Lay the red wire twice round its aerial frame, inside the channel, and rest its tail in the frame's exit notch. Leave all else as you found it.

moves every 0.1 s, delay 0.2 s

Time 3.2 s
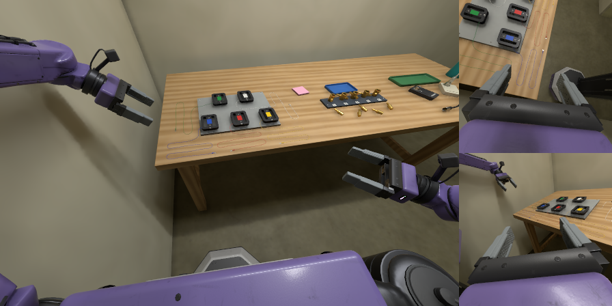C552 R584586309417507556556504583094e618567197 L439576352564575516525499403094e419510264

hold
L502502501499499501500
L510509504496497504500e506501505
L526522510492493509500e515503512
L547538517488488515500e526506520
L569554523487482520500e539510527
L590566524489479523500e549515532
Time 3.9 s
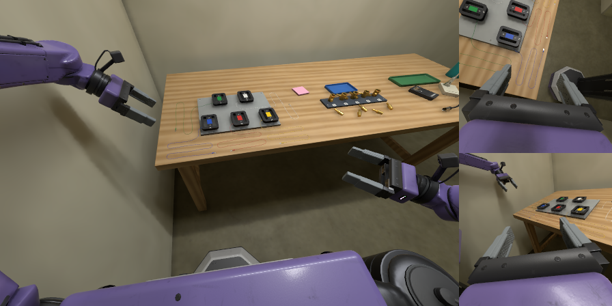C552 R584586309417507556556504583094e619567197 L441578353562577515528497404094e421510266

L607572521494478521500e555520533
L620571513500480516500e557524531
L624565503504483508500e555525526
L618553494507487502500e548524519
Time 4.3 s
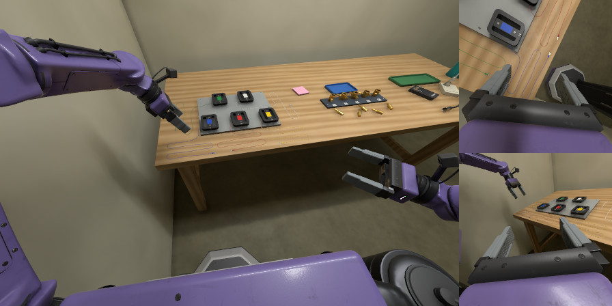C552 R584586309417507556556504583094e618567196 L464595360541590514547493412094e433514274

L598539489506491497500e537519513
L567524489505495496500e524513508
L537512493e512507504
L516505496
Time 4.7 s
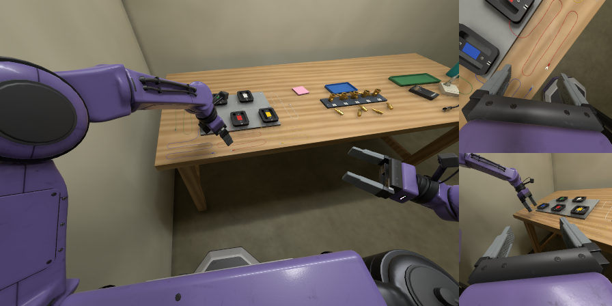C552 R584586309417507556556504583094e618567196 L498613360531592523560500420094e448521281

hold
hold
hold
hold
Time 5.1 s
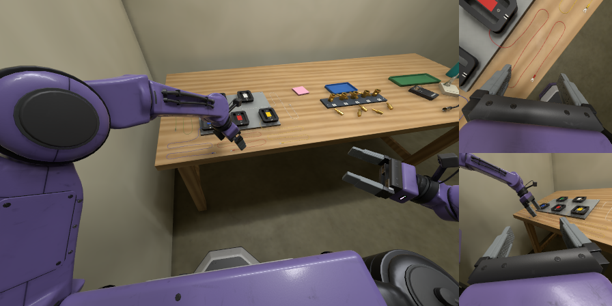C552 R584586309417507556556504583094e618567197 L508616358533591526562500421094e452523282

L501512500500500500460
L501523500500500500460
L502532500500500500460
L501533500500500500467
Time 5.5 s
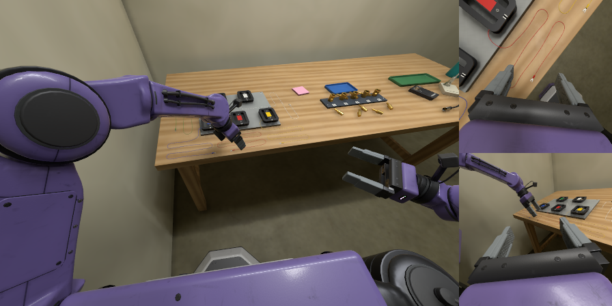C552 R584586309417507556556504583094e618567197 L508617358533591526562500421070e452523282

L501524500
hold
L500505500
hold
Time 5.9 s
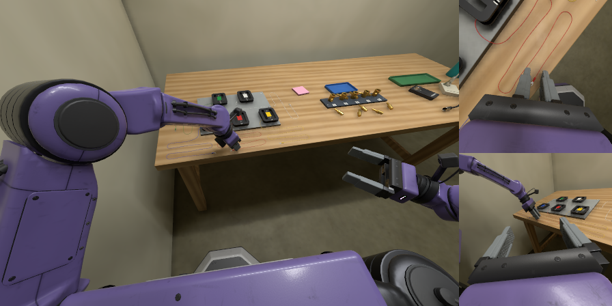C552 R584586309417507556556504583094e618567196 L509626358533591526562500421022e453528285

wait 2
L500501500
L500503500
L500506500
L500507500
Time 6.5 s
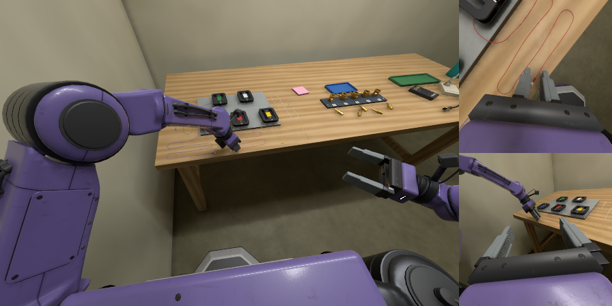C552 R584586309417507556556504583094e618567197 L509627358533591526562500421022e453528286

L500508500
L499508500
L499508500
L500500500
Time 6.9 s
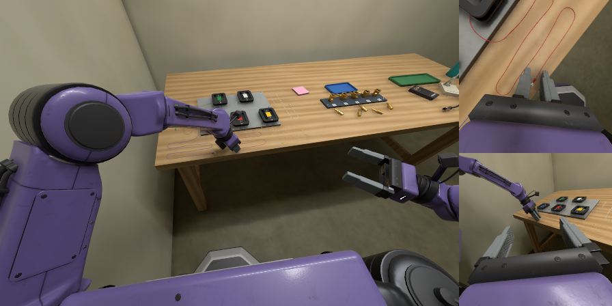C552 R584586309417507556556504583094e618567197 L509629358533591526562500421022e454529286

hold
hold
hold
hold
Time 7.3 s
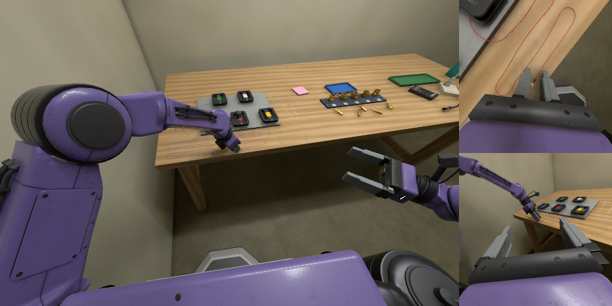C552 R584586309417507556556504583094e618567197 L509629358533591526562500421022e454530287

hold
L499500500500500500478
hold
hold
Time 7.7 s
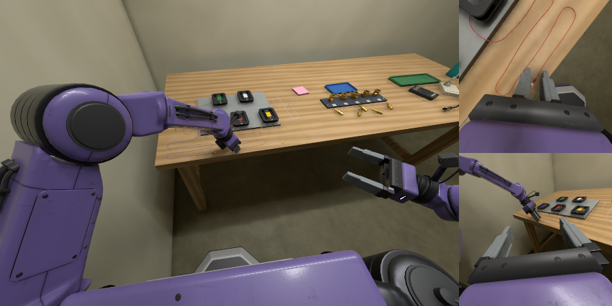C552 R584586309417507556556504583094e618567197 L509629358533591526562500421021e454530286

hold
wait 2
R500498500500500500460 L500487499500500499500
R499497499500499499460 L500473499501500499500
R496496496501497497460 L500451498503501498500
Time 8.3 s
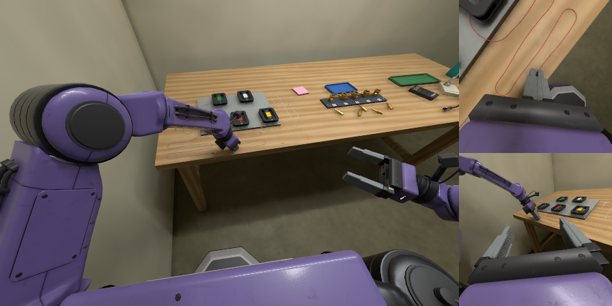C552 R584586309417507556556504583094e618567197 L508629358533591526562500421003e454529286

R493497492502494494461 L499435496504502499500
R490497490503491492500 L499422494506503501500
R487496489504488490500 L498416492508504504500e494460460
R485495492504487489500 L498413490509505506500e496461456
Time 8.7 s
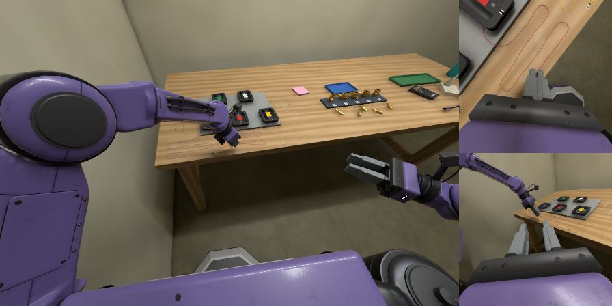C552 R583585308416508554554502584017e618566196 L508618358535590528561501421003e452523282

R483493496504487489500 L498412488509506507500e495465456
R481491501504487490500 L498412486507508505500e490471461
R479490506504487491500 L497412485504511504500e483478469
R476488512505487491500 L497413484503515502500e476484477
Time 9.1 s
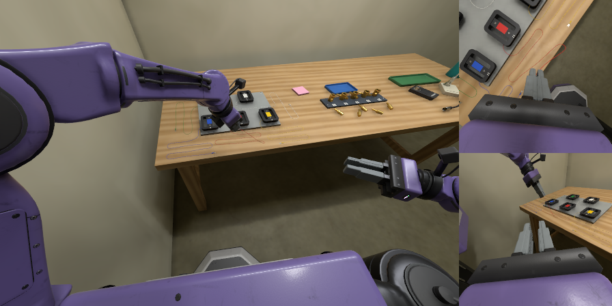C552 R579583306412516544543493590016e620565199 L508593355532588534557511419003e450511270

R474486517505487491500 L496412483502518501500
R472484523505487491500 L496413482504519500500
R471482527505487492500 L495413480505520500500
R469481532505487493500 L495413479508519501500
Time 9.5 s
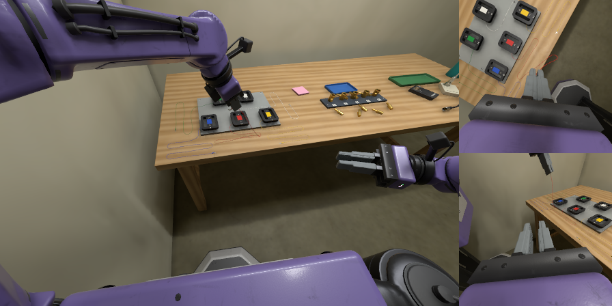C552 R572580309408523532530486594016e625564207 L507567350534588534546517413003e444505261

R467480536504487493500 L495413478510519501500
R464480540504487493500 L495413477513517500500e483494484
R462479544504487493500 L494413476514516499500
R460478547505487494500 L494413475515514499500
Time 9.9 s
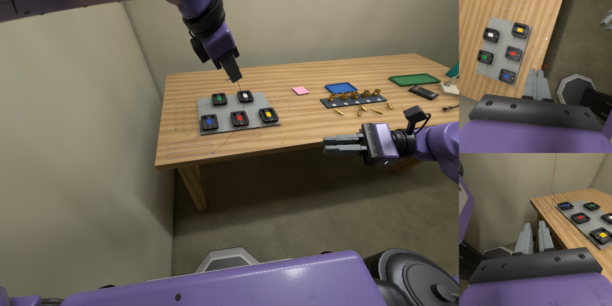C552 R564575317407530520515479597016e632564224 L506541344540585533528523407003e438503256

R458478550505487494500 L494414475516513500500
R458478552505487495500 L495415474519512502500
R458479552505488495500 L495418473523510505500
R458480552505488495500 L496421473528508509500e501493479
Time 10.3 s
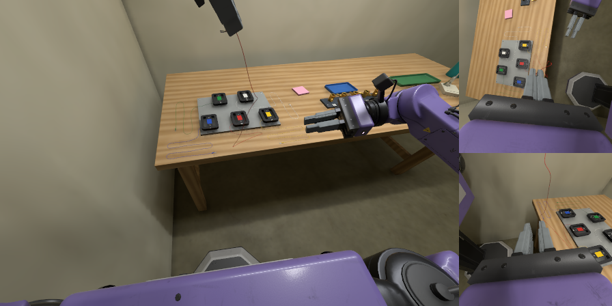C552 R552569331407536508499475597016e634567250 L504515337546580539514537408003e435501251

R458482550504488495500 L495423473532506512500e497495482
R459484547504488495500 L496425473535503513500e491497487
R459487546504488496500 L495425473537500512500e489498489
R458489544504487496500 L495423472538497509500e487499490
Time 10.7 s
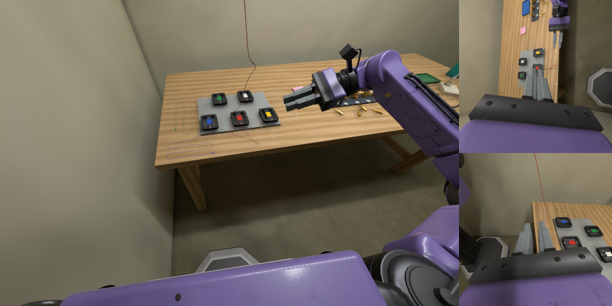C552 R540563346409540497484471594016e625568277 L503491329545571554502560420003e435499245

R458491541504486496500 L495418469539496505500e488499490
R458494535505485496500 L495414466539496499500e488500490
R459498529505485496500 L495413465538496494500e489500491
R463502520504487497500 L495417466536497490500e490501493
